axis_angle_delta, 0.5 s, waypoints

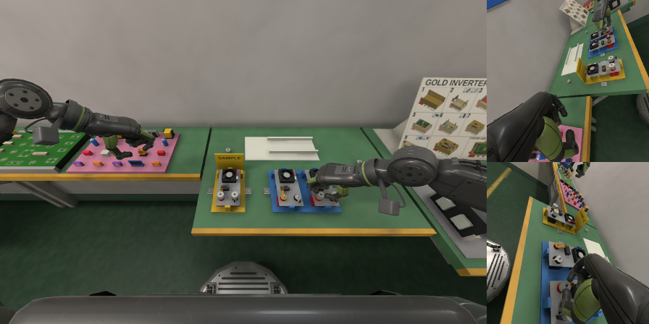R 341 -237 49, 0 0 -100, 53 85 0, 7, tips 18 31 107, 18 61 108, 6 45 64, -10 42 56, -22 41 51. L 420 303 149, 0 0 -100, -57 82 0, 15, tips 17 -26 106, 17 -68 108, 6 -44 74, -10 -40 66, -21 -39 60. Base. Head 0 50. Camera 97 0 495, 64 0 -77, 0 -100 0

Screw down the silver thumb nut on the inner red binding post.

right position: -0.1 -0.1 0.0; rotation: 0.01 -0.02 -1.00 18.2; gripper: 0.0; thumb: 0.0 0.6 -0.3; index: 0.1 -0.8 -0.3; middle: 0.0 0.1 -0.1; ring: -0.1 0.1 -0.1; little: 0.0 0.0 0.0
left position: 0.0 0.0 0.0; gripper: 1.5; thumb: 0.0 0.0 0.0; index: 0.0 0.0 0.0; middle: 0.0 0.0 0.0; ring: 0.0 0.0 0.0; little: 0.1 0.0 0.0
base: 0.0 0.0 0.0
